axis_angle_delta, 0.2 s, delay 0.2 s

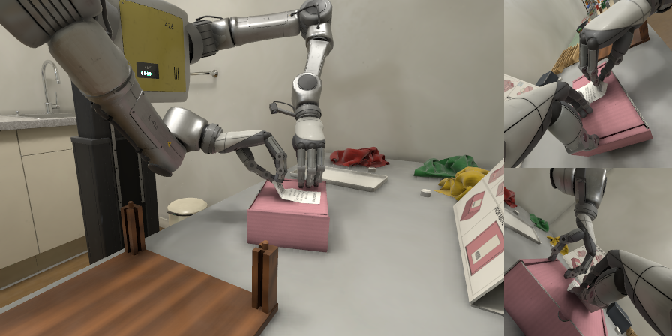R 534 -59 867, 59 15 -79, 65 49 58, 0, tips 18 45 134, 25 58 135, 7 55 136, -11 51 130. L 558 36 845, -1 2 -100, -50 87 2, 43, tips 14 -21 134, 24 -80 135, 6 -80 135, -11 -82 132. Base. Camera 798 -604 1037, -50 83 -24, 86 51 1

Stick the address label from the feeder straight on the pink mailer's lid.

right position: 0.0 -0.1 -0.1; rotation: 0.00 0.05 1.00 1.3; thumb: 0.1 1.1 -0.5; index: -0.2 -0.8 -0.3; middle: -0.1 -0.2 -0.1; ring: 0.0 0.1 0.0
left position: -0.1 0.1 -0.5; rotation: -0.57 0.58 0.58 0.3; gripper: 4.5; thumb: 0.0 0.0 0.0; index: 0.1 -0.1 0.0; middle: 0.0 -0.2 0.0
base: 0.0 0.0 0.0
